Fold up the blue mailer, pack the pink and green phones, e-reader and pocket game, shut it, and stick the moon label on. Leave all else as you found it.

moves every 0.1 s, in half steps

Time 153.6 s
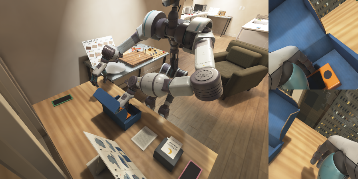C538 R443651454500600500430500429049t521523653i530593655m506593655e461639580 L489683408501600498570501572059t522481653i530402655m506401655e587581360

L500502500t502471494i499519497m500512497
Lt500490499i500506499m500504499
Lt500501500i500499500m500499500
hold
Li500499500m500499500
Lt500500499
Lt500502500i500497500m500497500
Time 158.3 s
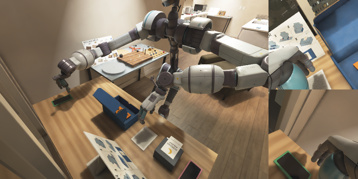C538 R371660444503600502421501562066t521515653i530601655m506601655e439612531 L531652372500600500570500572073t522489653i530396655m506395655e655560358

R434568491502540504500 L538488434
R465602495502522504500 L517494473
R486586500
R496542502
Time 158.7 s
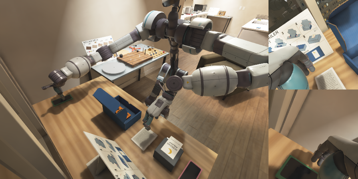C538 R362677443503600503435500576066t521515653i530601655m506601655e444614515 L536651364500600501570500572073t522489653i530396655m506395655e664559361

hold
hold
hold
hold
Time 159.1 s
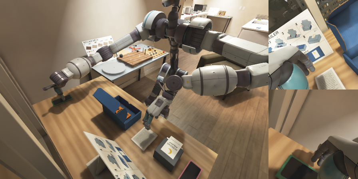C538 R362677443501600502435499576066t521515653i530601655m506601655e444615516 L536651364500600500570500572073t522489653i530396655m506395655e663559361

R498502499 L498502499
R499502497 L498502499
hold
hold
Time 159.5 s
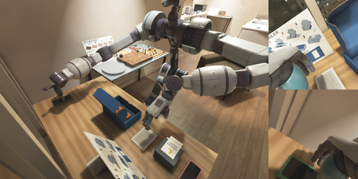C538 R362678443501600503435499576066t521515653i530601655m506601655e444615515 L536651364500600500570500572073t522489653i530396655m506395655e663559360

hold
hold
R500506500
R499510497
R499512497
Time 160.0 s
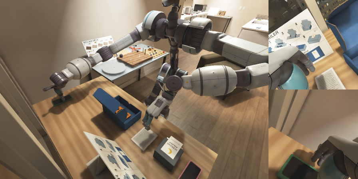C538 R362679442501600503435499576066t521515653i530601655m506601655e444615515 L536651364500600500570500572073t522489653i530396655m506395655e663559360

R501510496
R501512498
R501512498
R499512497
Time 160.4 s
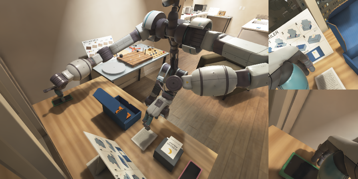C538 R362681442501600503435499576066t521515653i530601655m506601655e445616514 L536651364500600500570500572073t522489653i530396655m506395655e663559360

R501512496
R501512496500502500500
R499512497
R499510497
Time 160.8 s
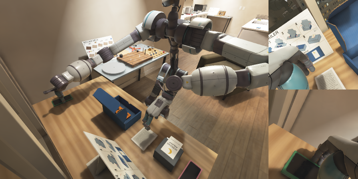C538 R362683441501600503436499576066t521515653i530601655m506602655e446616511 L536651364500600500570500572073t522489653i530396655m506395655e663559360

R500500500
Rm500499500
hold
hold
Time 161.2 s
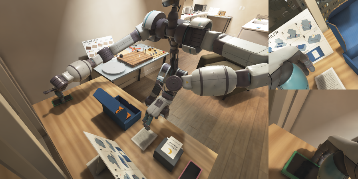C538 R362683441501600503436499576067t521514653i530601655m506602654e446616512 L536651364500600500570500572073t522489653i530396655m506395655e663559360

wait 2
Rt500503500i500498500
Rt500506500i500494500
Rt500509500i500491500m501500500
Rt500511500i500489500m500501500
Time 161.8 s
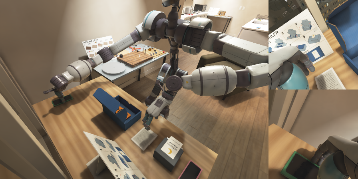C538 R362683441501600503436499576059t521520653i530597655m506601654e446616512 L536651364500600500570500572073t522489653i530396655m506395655e663559360

Rt500511500i500488500
Rt501503499i500496499m500498500
Rt502516496i500488497m500492499
Rt503529492i499479495m500488498
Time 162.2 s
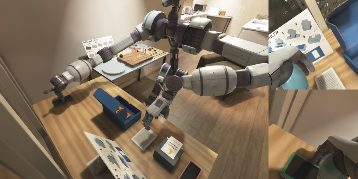C538 R362683441501600502436499576051t521524653i530594655m506599654e446616512 L536651364500600500570500572073t522489653i530396655m506395655e663559360

R498502499t504534490i499475494m500489497
hold
R500500500
R500498500
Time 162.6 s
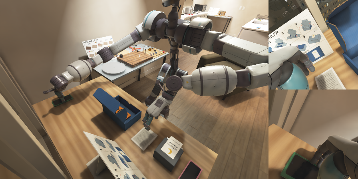C538 R362683441501600503436499577045t520527653i530595655m506590652e446616511 L536651364500600500570500572073t522489653i530396655m506395655e663559360

R499496502
R499492502
R500486500
R500480500
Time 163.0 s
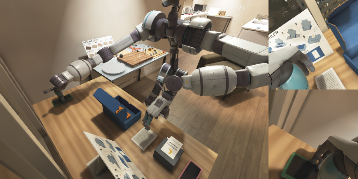C538 R362682441501600503436499576044t519528652i531596655m506588651e445616512 L536651364500600500570500572073t522489653i530396655m506395655e663559360

R500476500
R500478500
R501486498
R500494500
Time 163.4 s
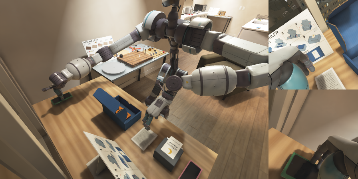C538 R362678441501600502436499576044t519528652i531596655m506588651e445615513 L536651364500600500570500572073t522489653i530396655m506395655e663559360

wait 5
R500498500
hold
hold
R503446499
R509396501500496500500e475466529
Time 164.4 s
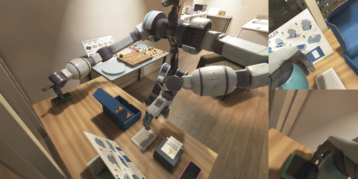C538 R362677441502600503436499576044t519528652i531596655m506588651e444614514 L536651364500600500570500572073t522489653i530396655m506395655e663559360

R535384505499482502500e463460567
R570416515501468498500e468480595
R603454520501456498500e479506612
R620480520499446497500e489516614
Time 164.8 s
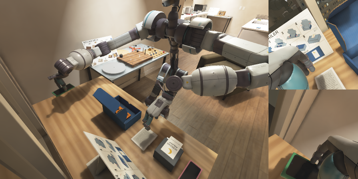C538 R375656443499600503421498561044t519528652i531596655m506588651e438610532 L536651364500600501570500572073t522489653i530396655m506395655e663559360

R630498519501442496500e496514611
R630498519501442496500e498506601
R632500521501442496500e502502592
R630498519501440496500e504496586
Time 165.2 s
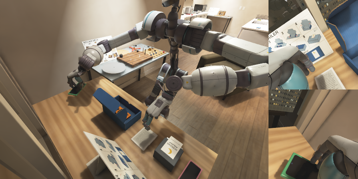C538 R402655447498600503403498524044t519528652i531596655m506588651e438612553 L536651364500600501570500572073t522489653i530396655m506395655e663559360

R630496519501440496500e504492578
R632500521501440496500e505490574
R630498519499442497500e505488567
R630498517499442497500e506488555
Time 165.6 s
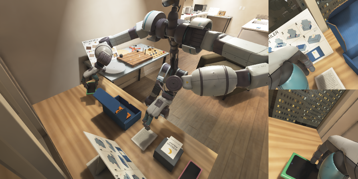C538 R428655450497600502402498481044t519528652i531596655m506588651e439610568 L536651364500600500570500572073t522489653i530396655m506395655e663559360

R631500503499446497500e506498531
R631500483501450496500e504510498
R623502459502460497500e503524461
R614502438501468498500e504534427
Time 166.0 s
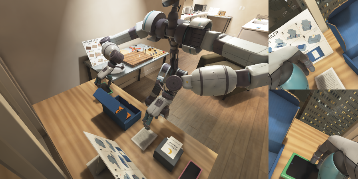C538 R452655449497600502413498450044t519528652i531596655m506588651e440612568 L536651364500600500570500572073t522489653i530396655m506395655e663559360

R605502422499476497500e507540402
R598504415499482497500e511542389
R596502411499484497500e519540382
R595502412500484500500e523534382
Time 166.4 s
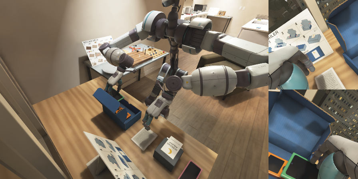C538 R474655432498600501422499437044t519528652i531596655m506588651e442621546 L536651364500600500570500572073t522489653i530396655m506395655e663559360

R595502412500484500500e529530384
R590502416500484500500e532524391
R560500444498488499500e522514430
R524500480
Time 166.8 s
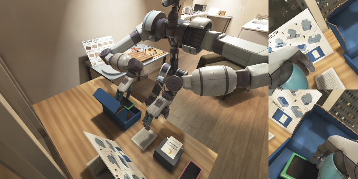C538 R493656414497600502430500428044t519528652i531596655m506588651e448625524 L536651364500600500570500572073t522489653i530396655m506395655e663559360

R500498500
hold
hold
hold
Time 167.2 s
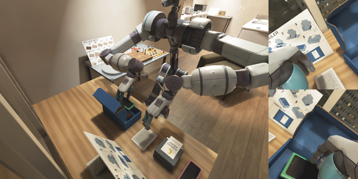C538 R494656413498600501431499428044t519528652i531596655m506588651e448626524 L536651364500600500570500572073t522489653i530396655m506395655e663559360

R489518485
R475538476
R478554480
R486558488e508514510
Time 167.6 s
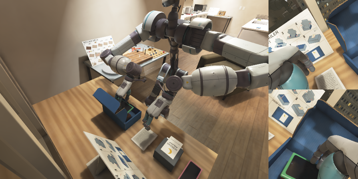C538 R490663410498600501431500428044t519528652i531596655m506588651e449628525 L536651364500600500570500572073t522489653i530396655m506395655e663559360

R496560495e509516511
R500556500e511518512
R502548501e511518512
R500536500e509512508
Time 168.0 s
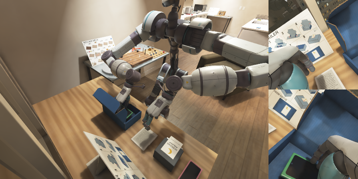C538 R490675409498600501431500428044t519528652i531596655m506588651e451631527 L536651364500600500570500572073t522489653i530396655m506395655e663559360

R498518499
hold
hold
hold
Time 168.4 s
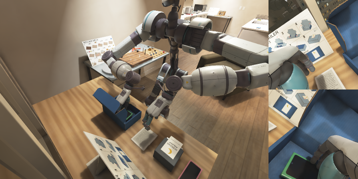C538 R490678409498600501431499428044t519528652i531596655m506588651e451632528 L536651364500600500570500572073t522489653i530396655m506395655e663559360

Rt505527493i499476494m500501501
Rt503511498i499487497m500506502
Rt502493501i499500499m500511503
Rt502487501i499505500m500511502
Rt502486500i499507500m500508501
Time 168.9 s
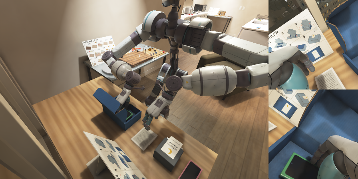C538 R490677409498600501431499428054t521522653i530596655m506598654e451632528 L536651364500600500570500572073t522489653i530396655m506395655e663559360

Rt501492500m500503500
Rt500498500i500502500
hold
hold
Ri500499500
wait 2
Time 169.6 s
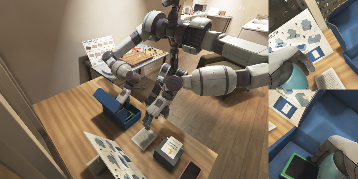C538 R490677409498600501431499428066t522515653i530601655m506601654e451632528 L536651364500600500570500572073t522489653i530396655m506395655e663559360

R501452503 L526506469500476500500t500496500i500503500m500504500
R504406508e481468482 L553510437500452500500m500502499
R508392527e474460492 L566512422500440500500t500485499i499509499m500505499
R505412549e475466515 L565514423499440497500t500498500i500502500m500502500
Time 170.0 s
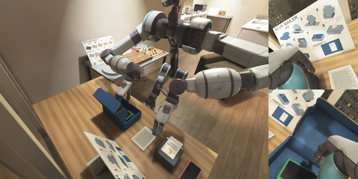C538 R491660413498600500431499428066t522515653i530601655m506601654e448627526 L547653351499600501542499591058t522480653i530402654m506399654e667561362

R469446569e471470560 L564514425498440496500t500493500i500505500m500504500
R431478579e468466599 L561512426498440496500t500505500i500497500m499500500
R413496583501500498500e468462624 L562512424499440497500t500504500i500498500
R411496582499500497500e473456627 L562512424499440497500
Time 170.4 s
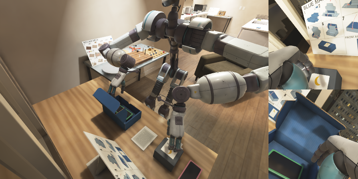C538 R477655429498600500431499428066t522515653i530601655m506601654e442620545 L560656335500600501500499600062t522483653i530400654m505400654e669562363

R414498582e480452627 L565514423498440496500m500499500
R414496582499500497500e488448626 L566514422498440496500
R409492576e493442619 L565512421498442496500
R405490570e499438611 L562518424498442496500
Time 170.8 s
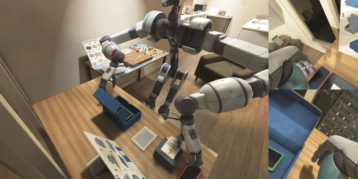C538 R459654446499600500431499428066t521515653i530601655m506601654e439609571 L574659319501600501458499591063t521484653i530400654m506400654e668563362

R402484564501502498500e502436596 L560532427499442497500
R405480553e503440580 L557554432499448497500
R440488531 L539584454499466497500
R478494511 L515598479498484496500e459528486
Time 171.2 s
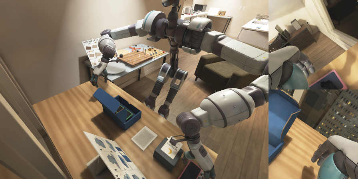C538 R443651455500600500431500428066t521515653i530601655m506601654e439598588 L583672308502600502432499573064t521484653i530400654m506400654e663566360

L505570493e468518490
hold
L499500502
hold
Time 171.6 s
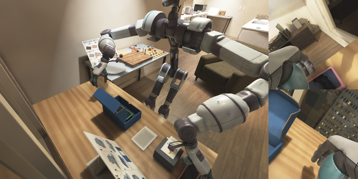C538 R443651455500600500430500428066t521515653i530601655m506601654e439597588 L583678307503600501432501573064t521484653i530400654m506400654e659568359

hold
hold
R499502497
R499502497
